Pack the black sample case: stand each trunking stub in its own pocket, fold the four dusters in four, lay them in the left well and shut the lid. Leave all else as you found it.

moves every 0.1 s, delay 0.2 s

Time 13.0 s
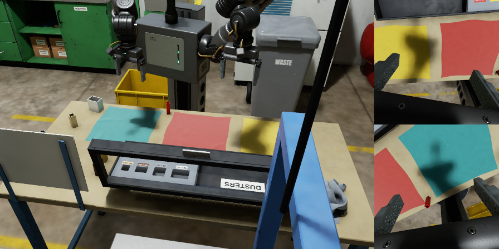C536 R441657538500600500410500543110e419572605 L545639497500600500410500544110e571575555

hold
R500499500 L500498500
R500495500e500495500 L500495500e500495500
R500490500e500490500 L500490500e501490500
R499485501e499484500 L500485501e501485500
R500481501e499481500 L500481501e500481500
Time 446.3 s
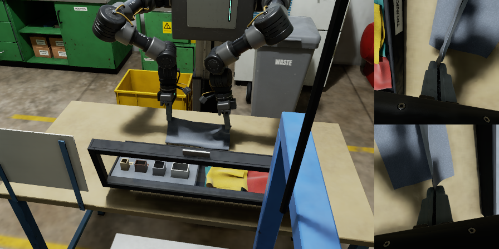C536 R480700523500597478484478404002e432598526 L542700507517596476519521596002e570593505

R502511513493500501500 L502511512493501501500
R502512512494500501500 L502512513494501500500
R502512511494500501500 L502512512495501500500
R502512511495500501500 L502512513495501501500
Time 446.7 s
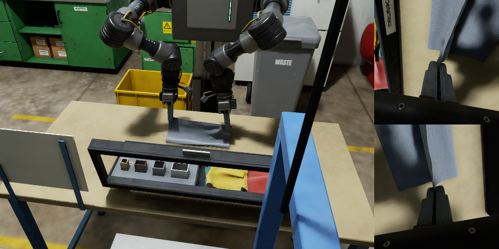C536 R481705528499595468484468406002e439605524 L543705512514593466520531593002e564599507

R502512512495500501500 L502512512495501501500
R502512511495500501500 L502512512495501501500
R502511511496501501500 L502511512496501500500e482514509
R501510509497501501500 L502510511497501500500
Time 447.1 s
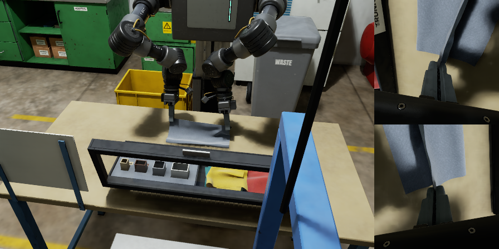C536 R482710533498592461485461409002e447612523 L543710517513590459521537590002e558606510

R501509509497500501500 L502509511497501500500
R501508507 L502508510
R502506506498500501500 L501506508498500500500
R501504504 L501504505
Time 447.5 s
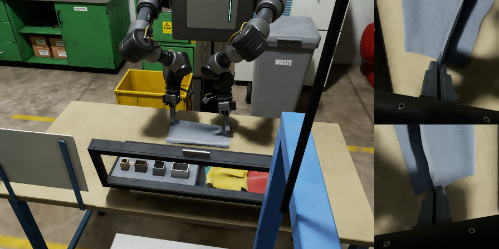C536 R483714537497590457485457411002e455618524 L544714522512589455523542588002e553611513

R501503502
L500501501
R499500500
hold
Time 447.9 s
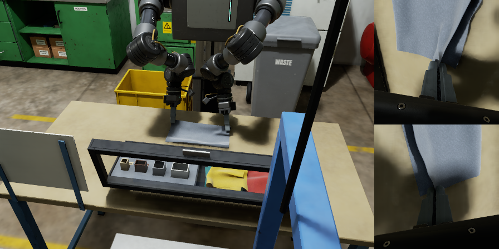C536 R483716538496590456485456411002e459620524 L545715524512588454522543588002e551613514

hold
L501500500
hold
L501500500
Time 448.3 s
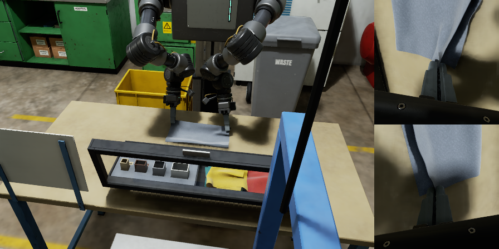C536 R483715538496590456485456411002e459620524 L545715524512588454522543588002e551613514

L501500500
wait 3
L500500501
R500501501499500500510 L501501503499500501510
R501501502499500500505e512500500 L501501506499500501505
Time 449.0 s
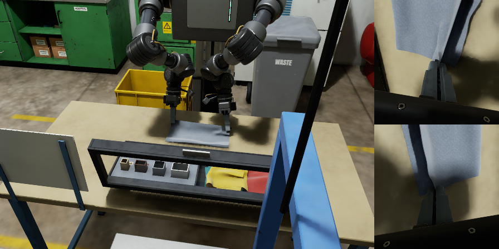C536 R483715538496590456485456412002e459620524 L545716524512588454522543588002e551613514

R501501502499500500513e516497499 L501501507499501500513
R501499502 L501500506
R500499504500500500518 L501499506500500500521
R500499504 L501498505
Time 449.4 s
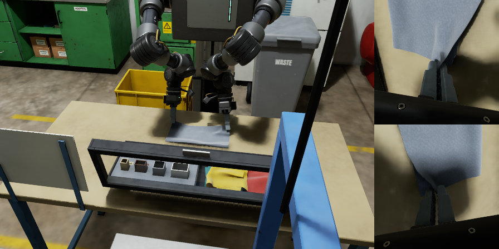C536 R483716539496589455485455412015e463620524 L545716526511588453523544587004e549615516

R500498504501500500500 L500497504501500500507
R501495504502500500500e506492498 L500495504
R501492505502500500504e509489497 L501492505502499499500
R501489505502500500500e508487496 L502489506503499499500
